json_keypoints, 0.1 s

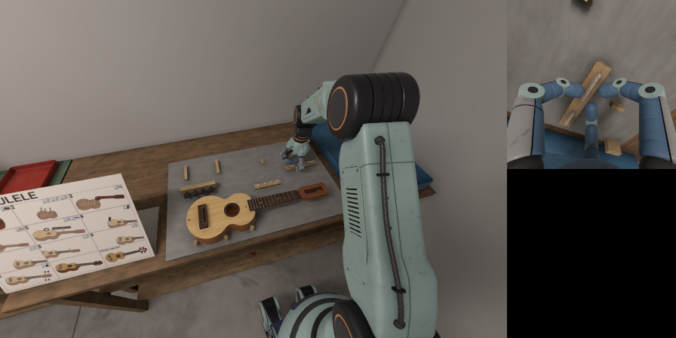R 535 -127 40, 0 0 -100, 100 0 0, 23, tips 0 -20 133, 17 10 133, -17 10 133. Base. Camera 47 190 667, 62 -16 -77, -26 -97 0
{"arm": {"points": [534.4, -127.1, 160.1, 513.2, -127.5, 40.0, 556.4, -127.4, 40.1], "thumb": [0.0, -19.8, 132.8], "index": [16.8, 9.5, 132.7], "middle": [-17.1, 9.9, 132.6]}, "base": [0.0, 0.0, 0.000]}

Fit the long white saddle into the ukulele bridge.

{"arm": {"points": [535.3, -127.3, 150.3, 514.1, -127.7, 30.2, 557.6, -127.6, 30.4], "thumb": [0.0, -19.6, 132.4], "index": [17.1, 9.6, 132.8], "middle": [-17.1, 10.5, 132.9]}, "base": [0.0, -0.3, 0.000]}
